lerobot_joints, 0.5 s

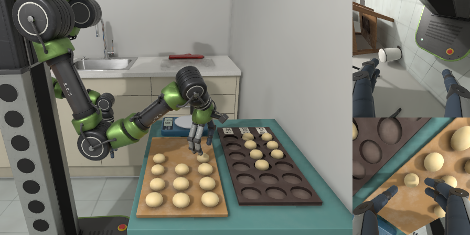R joints 10 10 119 35 -103 136, 513 -236 918, 1 0 -100, -64 -77 0, 55, tips 0 -37 145, 12 35 146, -12 36 146. L joints -4 -52 126 0 -74 -71, 147 129 713, 16 -63 -76, -19 74 -65, 126, tips 0 75 145, 12 -74 147, -12 -74 147. Torso joints 577. Base. Camera 383 -1051 1351, 5 93 -38, 100 -6 -2
{"right_j1.pos": 10.2, "right_j2.pos": 10.0, "right_j3.pos": 118.9, "right_j4.pos": 35.0, "right_j5.pos": -103.3, "right_j6.pos": 135.6, "right_grip.pos": 43, "right_thumb_x.pos": 0.0, "right_thumb_y.pos": -36.6, "right_thumb_z.pos": 145.0, "right_index_x.pos": 11.5, "right_index_y.pos": 35.2, "right_index_z.pos": 145.9, "right_middle_x.pos": -11.5, "right_middle_y.pos": 35.6, "right_middle_z.pos": 146.4, "left_j1.pos": -4.5, "left_j2.pos": -52.3, "left_j3.pos": 126.2, "left_j4.pos": 0.5, "left_j5.pos": -73.8, "left_j6.pos": -71.2, "left_grip.pos": 100, "left_thumb_x.pos": 0.0, "left_thumb_y.pos": 75.2, "left_thumb_z.pos": 145.4, "left_index_x.pos": 11.5, "left_index_y.pos": -74.1, "left_index_z.pos": 146.5, "left_middle_x.pos": -11.5, "left_middle_y.pos": -74.1, "left_middle_z.pos": 146.5, "t1.pos": 576.8, "forward.pos": 0.0, "left.pos": 0.0, "turn_left.pos": 0.0}

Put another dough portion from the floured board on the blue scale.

{"right_j1.pos": 10.4, "right_j2.pos": 8.4, "right_j3.pos": 117.2, "right_j4.pos": 34.5, "right_j5.pos": -100.5, "right_j6.pos": 133.9, "right_grip.pos": 36, "right_thumb_x.pos": 0.0, "right_thumb_y.pos": -31.6, "right_thumb_z.pos": 145.0, "right_index_x.pos": 11.5, "right_index_y.pos": 31.2, "right_index_z.pos": 145.9, "right_middle_x.pos": -11.5, "right_middle_y.pos": 30.6, "right_middle_z.pos": 146.4, "left_j1.pos": -4.5, "left_j2.pos": -52.3, "left_j3.pos": 126.2, "left_j4.pos": 0.5, "left_j5.pos": -73.8, "left_j6.pos": -71.1, "left_grip.pos": 100, "left_thumb_x.pos": 0.0, "left_thumb_y.pos": 75.2, "left_thumb_z.pos": 145.4, "left_index_x.pos": 11.5, "left_index_y.pos": -74.1, "left_index_z.pos": 146.5, "left_middle_x.pos": -11.5, "left_middle_y.pos": -74.1, "left_middle_z.pos": 146.5, "t1.pos": 576.8, "forward.pos": 0.0, "left.pos": 0.1, "turn_left.pos": 0.0}
